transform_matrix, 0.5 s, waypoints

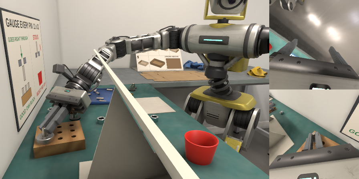R 719 -136 863, 80 32 -51, 37 -93 0, 10. L 303 463 960, 0 0 -100, 0 100 0, 110. Base. Camera 882 324 1096, -69 -67 -28, -70 71 3
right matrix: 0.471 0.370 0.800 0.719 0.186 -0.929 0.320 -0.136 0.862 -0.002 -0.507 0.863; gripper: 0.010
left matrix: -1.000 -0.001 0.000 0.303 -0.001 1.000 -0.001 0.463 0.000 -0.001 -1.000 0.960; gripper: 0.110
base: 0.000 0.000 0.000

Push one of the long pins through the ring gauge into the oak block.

right matrix: 0.471 0.370 0.801 0.720 0.186 -0.929 0.320 -0.136 0.862 -0.002 -0.506 0.860; gripper: 0.000
